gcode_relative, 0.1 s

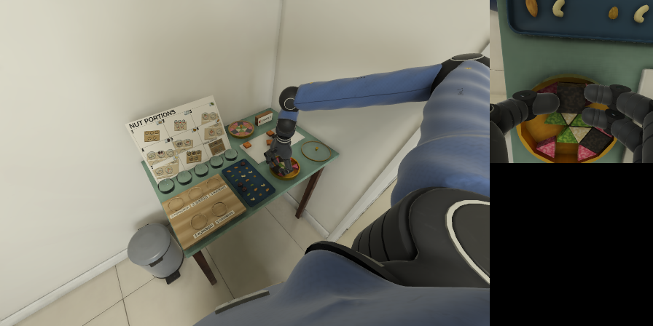R 585 -471 837, -1 2 -100, 99 13 -1, 26, tips 0 -25 159, 15 23 160, -15 23 160. Base. Camera 125 -46 1544, 59 -32 -74, -47 -88 0

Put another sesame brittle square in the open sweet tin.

G91 G1 X0.4 Y0.2 Z-3.4 A0.0 B0.0 C0.0 S11.3
